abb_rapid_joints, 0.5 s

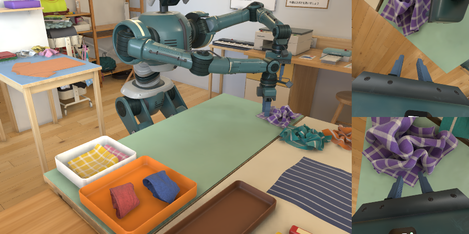R joints 77 -22 -88 38 -103 83 22, 492 160 26, 2 2 -100, 63 -78 -1, 40. L joints 118 58 -123 104 102 -79 -21, 448 305 139, -1 0 -100, -88 -47 0, 35. Torso joints 293. Base. Camera 1028 -982 565, -62 66 -42, 73 69 -1
T_ROB_R: MoveAbsJ [77.1,-21.8,-88.0,38.4,-103.2,83.0,21.5], vmax, fine, tool0;
T_ROB_R: g_MoveTo 39.8;
T_ROB_L: MoveAbsJ [118.0,57.9,-122.5,104.0,102.4,-79.0,-21.5], vmax, fine, tool0;
T_ROB_L: g_MoveTo 34.6;
Set_torso [292.6];
Set_base [0.0,0.0,0.0];

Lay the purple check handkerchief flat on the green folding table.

T_ROB_R: MoveAbsJ [75.9,-22.7,-88.6,36.2,-103.6,81.7,20.0], vmax, fine, tool0;
T_ROB_R: g_MoveTo 36.8;
T_ROB_L: MoveAbsJ [118.0,57.9,-122.4,104.0,102.4,-79.1,-22.0], vmax, fine, tool0;
Set_base [0.1,-0.1,0.0];
